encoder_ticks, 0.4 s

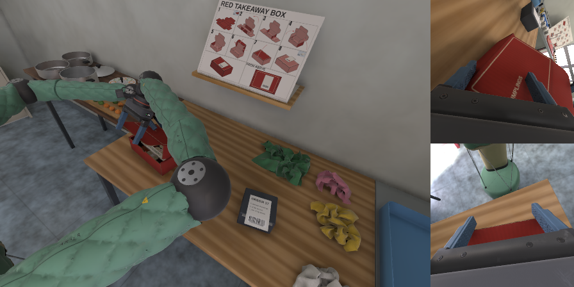R joints 111 24 -100 95 -36 100 72, 640 33 981, -62 1 -79, 1 100 0, 108. L joints 88 48 -85 100 135 -49 -11, 805 74 901, 0 -87 -49, -71 -34 61, 96. Torso joints 442. Base. Camera 394 -571 1475, 60 45 -66, 66 -75 8
3308,2316,909,3130,1644,3181,2866,108,3051,2596,1077,3184,3580,1488,1927,96,442,0,0,2048

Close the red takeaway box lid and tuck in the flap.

3309,2324,883,3180,1556,3104,2866,108,3051,2596,1076,3185,3582,1486,1929,95,441,0,0,2048
